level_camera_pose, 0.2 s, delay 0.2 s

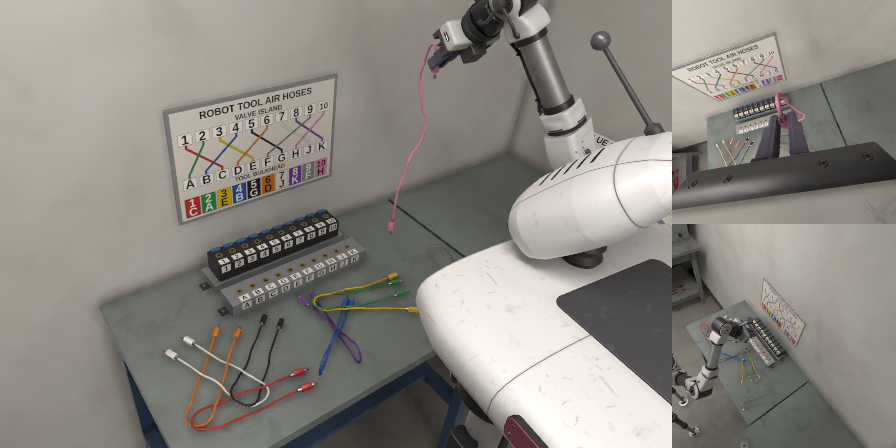R 226 377 1068, -35 73 59, 86 0 51, 12. Base. Camera 1025, 3 60 80, 100 -6 0
R557594517465573559586500551012 B500500500

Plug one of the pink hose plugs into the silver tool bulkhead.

R557594517465573559586500551000
